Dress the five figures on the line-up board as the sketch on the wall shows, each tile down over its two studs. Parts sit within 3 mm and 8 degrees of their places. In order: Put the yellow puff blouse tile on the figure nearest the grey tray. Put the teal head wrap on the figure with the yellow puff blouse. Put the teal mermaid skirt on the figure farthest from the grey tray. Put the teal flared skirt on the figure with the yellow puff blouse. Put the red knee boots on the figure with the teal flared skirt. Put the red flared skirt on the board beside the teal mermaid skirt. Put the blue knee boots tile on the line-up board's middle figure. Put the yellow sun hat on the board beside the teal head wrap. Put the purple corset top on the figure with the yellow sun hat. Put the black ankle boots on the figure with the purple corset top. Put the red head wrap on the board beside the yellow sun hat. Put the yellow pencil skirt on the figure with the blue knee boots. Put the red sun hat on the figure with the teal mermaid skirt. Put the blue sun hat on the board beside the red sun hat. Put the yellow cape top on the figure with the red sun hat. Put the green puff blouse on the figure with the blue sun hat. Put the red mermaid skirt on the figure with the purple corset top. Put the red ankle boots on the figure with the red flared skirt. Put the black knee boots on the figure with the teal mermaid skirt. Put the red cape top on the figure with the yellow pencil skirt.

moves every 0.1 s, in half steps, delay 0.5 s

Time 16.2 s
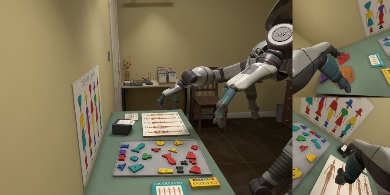C515 R531616595487599502401487498029t524524633i525592635m508554593e645577678 L568562411497600499593503536119t522514652i530370654m506370654e677533343

R494498466498506494500e461494486
R495498468499504496500e463492486
R494498470499504496500e464492488
R493496475499504498500e466490489
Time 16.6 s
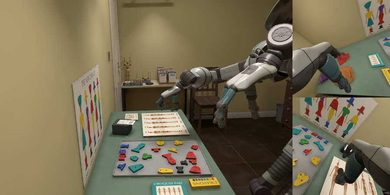C515 R529617587490600498401490502029t524524633i525592635m508554593e637577676 L568562411497600499593503536119t522514652i530370654m506370654e677533343

R495496474499504498500e468492488
R495494474499504498500e468490488
R496496478501504497500e468488488
R495496480501504497500e471486489
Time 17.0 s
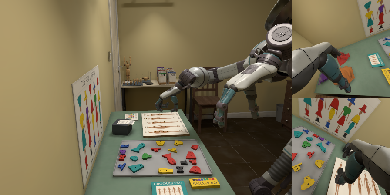C515 R528616580494600497400494507029t524524633i525592635m508554593e627576672 L568562411497600499593503536119t522514652i530370654m506370654e677532343

R496496482501504497500e473486489
R496494482501504497500e473486490
R496494484502504499500e476488492
R497496486e480488492
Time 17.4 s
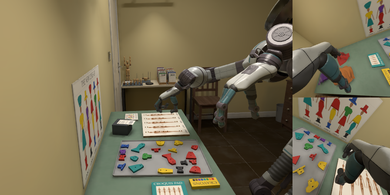C515 R527615575495600497401495509029t524524633i525592635m508554593e622575670 L568562411497600499593503536119t522514652i530370654m506370654e677533343

R496496489502502499500e483490493
R497494491502502499500e482488492
R499496490502502499500e483490493
R497494492502502499500e485488495
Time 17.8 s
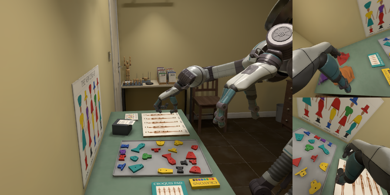C515 R526614572496600498401497512029t524524633i525592635m508554593e617572668 L568562411497600499593503536119t522514652i530370654m506370654e677533343

R498498494502502499500e487492494
R498496494e490492495
R500498494500502500500e490494497
Re492494496
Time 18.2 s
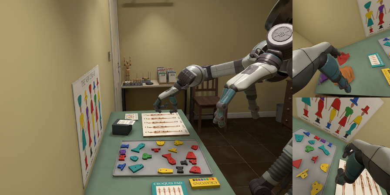C515 R526614569497600499401497514029t524524633i525592635m508554593e613570667 L568562411497600499593503536119t522514652i530370654m506370654e677533343

R499498498
hold
R499500498
hold
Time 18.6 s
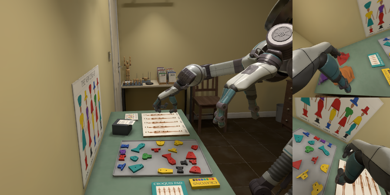C515 R525613568497600500401497515029t524524633i525592635m508554593e610568665 L568562411497600499593503536119t522514652i530370654m506370654e677533343

R500500500502502499500
hold
R500500500500500500500
Ri500499500
R506498498500504500500t500504500i500496500
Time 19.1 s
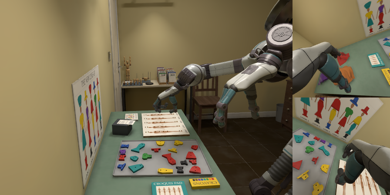C515 R525613567497600500401497516029t524524633i525592635m508554593e609567665 L568562411497600499593503536119t522514652i530370654m506370654e677533343

R511496494500512500500i500495500
R522498486500522500500t500504500i501495500
R534506477500534500500t500503500
R547530471502546499500t500501500i500498499e458536453
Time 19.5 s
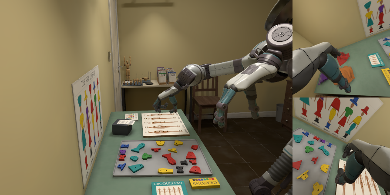C515 R525613567497600501401497516029t524524633i525592635m508554593e609567665 L568562411497600499593503536119t522514652i530370654m506370654e677533343

R554556466502554499500t500498500i500499500e453554440
R551584469502550499500t500501500e466568440
R542602474502540499500t500503499i500497499m501500499e481576447
R528612484502528499500t500500501i500500501m501500500e497568461
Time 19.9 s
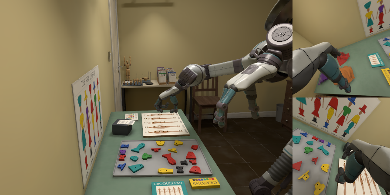C515 R527612566497600500403497524022t524528633i525588635m508554593e607568663 L568562411497600499593503536119t522514652i530370654m506370654e677533343

R519616489502518499500t500500501i500501500e506560470
R513608493502510499500t500500501e514548480
R507594495500506500500t500501500e514538486
R504570499
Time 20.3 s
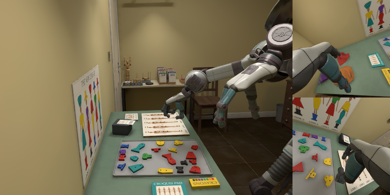C515 R537622560497600500416497554021t524528633i525586635m508554593e600578654 L568562410497600499593503536119t522514652i530370654m506370654e677533343

R502550499
R500528500
R500516500
hold
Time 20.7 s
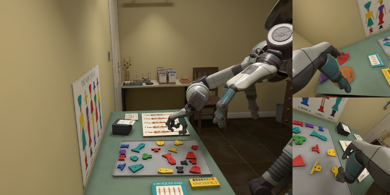C515 R542646557498600502425498566019t524530634i525586635m509554593e602592647 L568561411497600499593503536119t522514652i530370654m506370654e677532343

hold
hold
hold
hold
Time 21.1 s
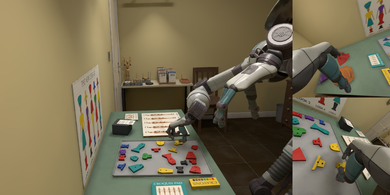C515 R542655557498600501426498567019t524530634i525586635m509554593e603595646 L568562411497600499593503536119t522514652i530370654m506370654e677533343

hold
R497500499
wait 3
R502508499
R502518499502502499500
R502520499
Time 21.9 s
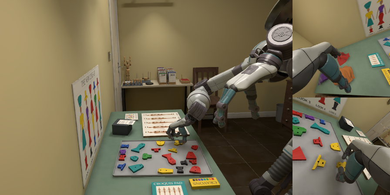C515 R542656557498600501426498567019t524531634i525586635m509554593e603595646 L568562411497600499593503536119t522514652i530370654m506370654e677533343

R500514500
R501512502
R501514502
R500514500
R500512500t500502500i500499501e500498500
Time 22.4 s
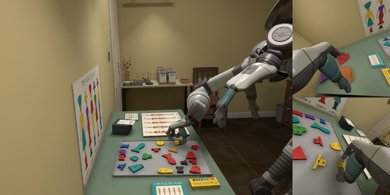C515 R542657557498600502426498567019t524531634i525586635m509554593e603596646 L568562411497600499593503536119t522514652i530370654m506370654e677533343

R500510500t500501499i500499500
R501510502t500503499i500498499m500500499
Rt501505499i501495499m500499496
R500510500500500500500t501506499i501495499
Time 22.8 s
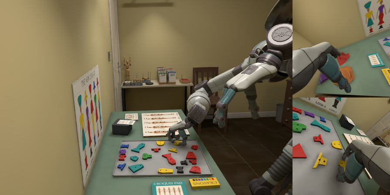C515 R542661557498600502426497567019t524531634i525586635m509554593e604598645 L568562411497600499593503536119t522514652i530370654m506370654e677533343

Rm500500496
Rt500504500i500497500m500500496
Rm500500496
Rt500503500i500497500m500500496
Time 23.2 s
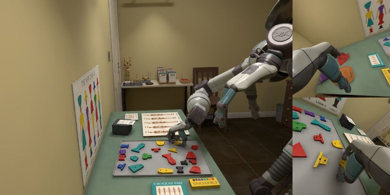C515 R542661557498600502426497567017t524532632i525585634m509554593e604597645 L568562410497600499593503536119t522514652i530370654m506370654e677532343

Rt500504500i500496500m500500496
Rm500500496
hold
R501506502i501495499m500501497
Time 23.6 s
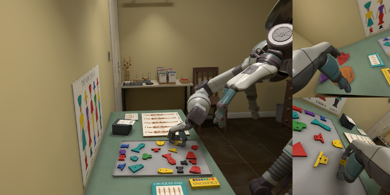C515 R542662557498600502426497567009t524537631i526580633m509554586e604597645 L568562411497600499593503536119t522514652i530370654m506370654e677532343

R501504502
hold
Rt500505499m500501499
R500498500
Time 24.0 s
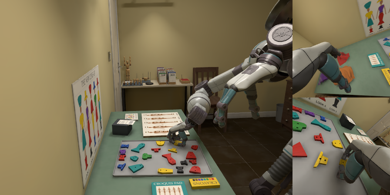C515 R542662557498600502426497568009t524537632i526580634m509554581e604597645 L568562411497600499593503536119t522514652i530370654m506370654e677532343

R500486500
R497468503500494500500
R493452511500484500500t500503499i500496499
R488452521500468500500t501502500i500498500m500500501e511446549
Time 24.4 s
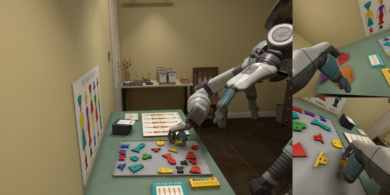C515 R542662557498600502426497568009t524537632i526580634m509555579e604597645 L568562411497600499593503536119t522514652i530370654m506370654e677532343

R482460532500452500500m500500502e526432567
R478472540500442500500i500498499m500500503e545428579
R475482543497436499500t500503499i500497499e557428577
R475490543497434499500i501496498m500500499e562430573
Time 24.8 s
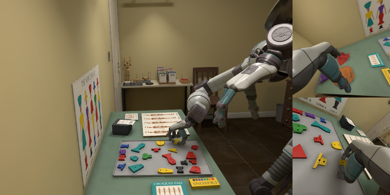C515 R541658557498600502425497566010t524538633i526580635m509556578e604596646 L567562411497600499593503536119t522514652i530370654m506370654e677532343

R475494543497434499500t500504498e560432566
R475496543496434501500t500505498i501495498
R474498545496434501500m500500499
R476500545496434499500
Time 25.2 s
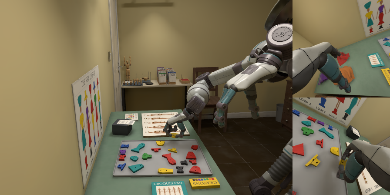C515 R537650564497600502405497532010t525537633i526580635m509556581e611581661 L568561411497600499593503536119t522514652i530370654m506370654e677532343

R475500543496434499500t501506498i501494498
R474500541496436499500
R476500540497442499500e505454513
R477498536497446499500e492452507
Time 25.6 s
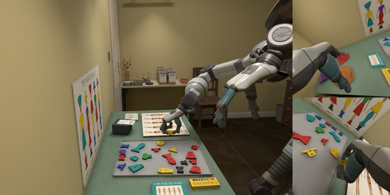C515 R533649571497600501400497493009t524537633i526580635m509556579e619572669 L568562411497600499593503536119t522514652i530370654m506370654e677533343

R478498533498450501500e485460501
R479500531498454501500
R481500530497456499500
R481500530497452499500
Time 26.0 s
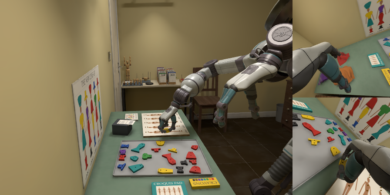C515 R528649580497600499413497450009t524537633i526580635m509556579e625563675 L568562411497600499593503536119t522514652i530370654m506370654e677533343

R479498531499450498500e485532486
R478500533499446498500e481544481
R479502535499440498500
R475502537498440501500
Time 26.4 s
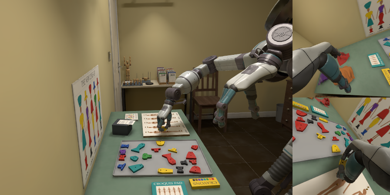C515 R524649587498600498437497422009t524537633i526580635m509556579e623555676 L568562411497600499593503536119t522514652i530370654m506370654e677532343

R478508533500444500500
R484516527502458499500
R489522517502472499500
R494522508502486499500
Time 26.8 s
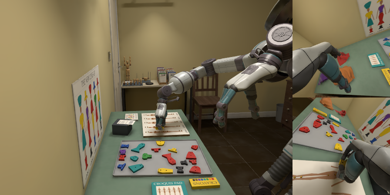C515 R520649593499600497465496406009t524537633i526580635m509556579e620560674 L568562411497600499593503536119t522514652i530370654m506370654e677533343

R499516503t500505498i500495498
R501508502t500503499i500497499
Rt500502499i500498499m500500501
Rm500500502
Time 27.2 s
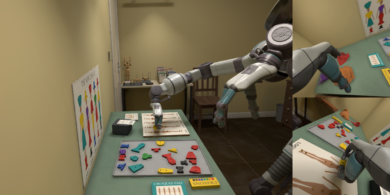C515 R516651599500600496498496400009t524537633i526580635m509556579e613566668 L567562411497600499593503536119t522514652i530370654m506370654e677533343

Rm500499503
hold
hold
R504506499500502500500
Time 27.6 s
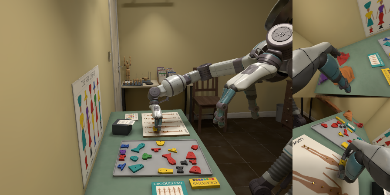C515 R516654600500600496502496400010t524537633i526580635m509556579e610567666 L568562411497600499593503536119t522514652i530370654m506370654e677533343

R508510499500504500500
R509512501
R504506501
R500506500
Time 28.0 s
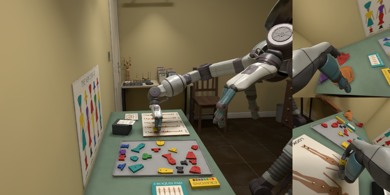C515 R516654600500600496502496400009t524537633i526580635m509555582e610567666 L568562411497600499593503536119t522514652i530370654m506370654e677533343

R499508498
R500512500e495498498
R500512500
R498512501
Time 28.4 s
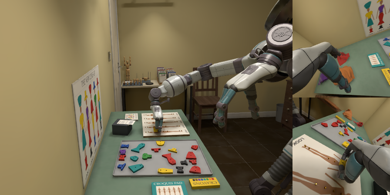C515 R517656600500600496500496400009t524537633i526580635m509555582e612568667 L568562411497600499593503536119t522514652i530370654m506370654e677533343

R500512500
R500508500
hold
Rt500503499i500497499
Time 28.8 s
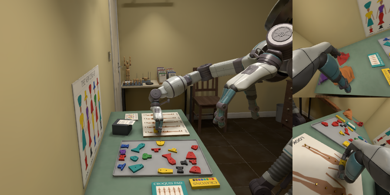C515 R517658599500600496500496400009t524537633i526580635m509555582e611568666 L568562411497600499593503536119t522514652i530370654m506370654e677533343

Rt501504499i501496499m500501499
Rm500501498
Rt501505499i501495498m500501498
Rm500500498
Rt500503499i500497499m500500499
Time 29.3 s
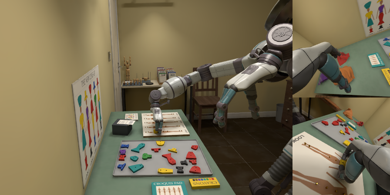C515 R517659599500600496500496400009t524537633i526580635m509555581e611569666 L568562411497600499593503536119t522514652i530370654m506370654e677532343

Rt500499500i500499500m500500501
Ri500501500
Rt500499500
Rt500499500i500502500
Rt500498500i500502500
Rt500494501i499505500
Ri499506501
Rt500495501
Rt500496501
R500496500i500502500
R500486500
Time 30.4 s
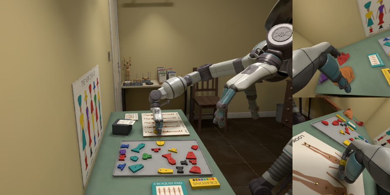C515 R517659599500600496500496400012t524536632i526581634m509556581e611569666 L568562411497600499593503536119t522514652i530370654m506370654e677533343

R496470495t500495500i499505500m500499506
R492456484500498500500t500493501i499506501m500499509
R481456460500496500500t500494502i499506502m500499509
R468468433500494500500i499503502m500500506e453496470
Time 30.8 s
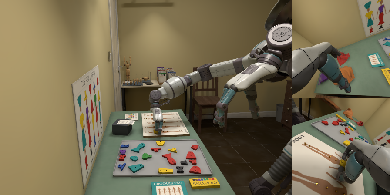C515 R517659599500600496500496400019t524531633i525586635m509556581e611569666 L568562411497600499593503536119t522514652i530370654m506370654e677533343

R455482410500492500500e436502453
R448492397500492500500e428510441
R449498393500492500500e427514433
R451502392500492500500m500500501e428516428
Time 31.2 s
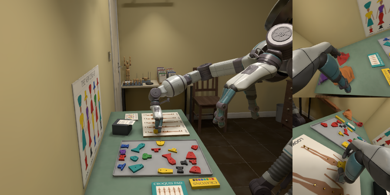C515 R517654598500600496501496400027t524526633i525591635m509555586e611567666 L568561411497600499593503536119t522514652i530370654m506370654e677533343

R450498395500492500500e430512423
R450498395500492500500e431512419
R450498395501492502500e433510414
R449502393501492502500e435510408
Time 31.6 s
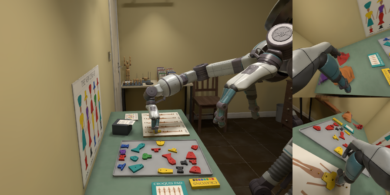C515 R509649582500600496506496400031t524522635i524594637m509554592e600567658 L568561411497600499593503536119t522514652i530370654m506370654e677532343

R449500393501492502500e440508403
R449500393501492502500e441506396
R450500395501492502500e446504390
R450504395501492502500e447504383
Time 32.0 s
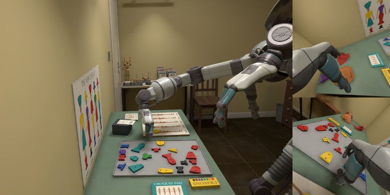C515 R499649561501600496511496401031t524522635i524594637m509554593e585570642 L568561411497600499593503536119t522514652i530370654m506370654e677533343

R455512404501492502500e456508384
R462524418501494502500e468510393
R472530444501496502500
R486534473
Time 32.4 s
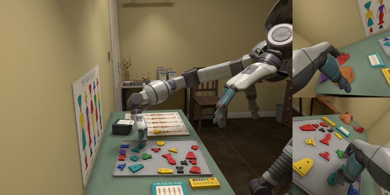C515 R489649540501600496517496402031t524522635i524594637m509554593e573572623 L568561411497600499593503536119t522514652i530370654m506370654e677532343

R495526493
R500516500
R500508500
R500504500
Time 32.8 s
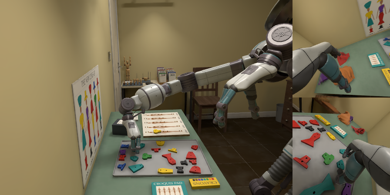C515 R480651520502600496522496403031t524522635i524594637m509554593e564573599 L567562410497600499593503536119t522514652i530370654m506370654e677533343

hold
hold
hold
hold
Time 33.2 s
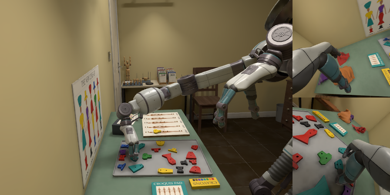C515 R478657516501600497523496403031t524522635i524594637m509554593e563576592 L568562411497600499593503536119t522514652i530370654m506370654e677532343

R506504500500498500500
R510506499
R509510497
R504508499
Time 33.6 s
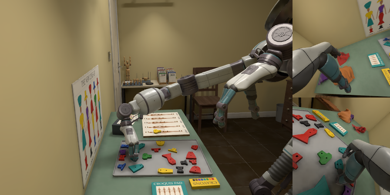C515 R478657516501600497523497403031t524522635i524594637m509554593e563576592 L568562411497600499593503536119t522514652i530370654m506370654e677532343

R500512500
R500514500
R499514498
R500512500t500502498i501498498
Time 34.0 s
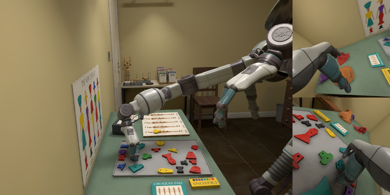C515 R479658516501600497524497403031t524522635i524594637m509554593e563576592 L568562411497600499593503536119t522514652i530370654m506370654e677532343

R500510500t499503500i500497500m500500499
R500512500t500505499i501495499m500500496
R500512500t500506499i500495499
Rt500504499m500500496
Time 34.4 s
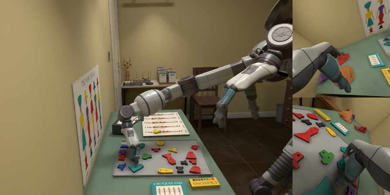C515 R480661516501600497524497403031t524522635i524594637m509554593e564578592 L568562411497600499593503536119t522514652i530370654m506370654e677532343

Rt501504499i501496499m500500496
Rt501506499i501494499m500500496
Rm500500496
Ri501494499m500500496
